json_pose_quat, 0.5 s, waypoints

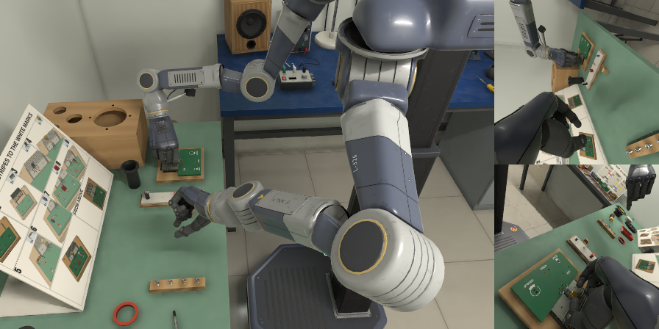R 471 -148 28, 1 1 -100, -27 96 0, 9, tips 17 30 107, 18 64 108, 7 44 74, -10 40 66, -21 39 59. L 418 194 151, 67 13 -73, -18 98 1, 4, tips 15 -33 125, 16 -60 125, 6 -44 74, -10 -40 66, -21 -39 59. Base. Camera 309 741 855, -5 -72 -69, -100 6 1
{"right": {"position": [0.471, -0.148, 0.028], "rotation": [0.005, -0.134, 0.991, 0.002], "gripper": 0.009, "thumb": [0.017, 0.030, 0.107], "index": [0.018, 0.064, 0.108], "middle": [0.007, 0.044, 0.074], "ring": [-0.010, 0.040, 0.066], "little": [-0.021, 0.039, 0.059]}, "left": {"position": [0.418, 0.194, 0.151], "rotation": [0.368, -0.082, 0.926, 0.039], "gripper": 0.004, "thumb": [0.015, -0.033, 0.125], "index": [0.016, -0.060, 0.125], "middle": [0.006, -0.044, 0.074], "ring": [-0.010, -0.040, 0.066], "little": [-0.021, -0.039, 0.059]}, "base": [0.000, 0.000, 0.000]}

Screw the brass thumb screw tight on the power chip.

{"right": {"position": [0.468, -0.148, 0.029], "rotation": [0.000, -0.504, 0.864, 0.001], "index": [0.017, 0.064, 0.108]}, "left": {"position": [0.417, 0.194, 0.151], "thumb": [0.015, -0.032, 0.124], "index": [0.015, -0.061, 0.126], "middle": [0.006, -0.044, 0.073]}}
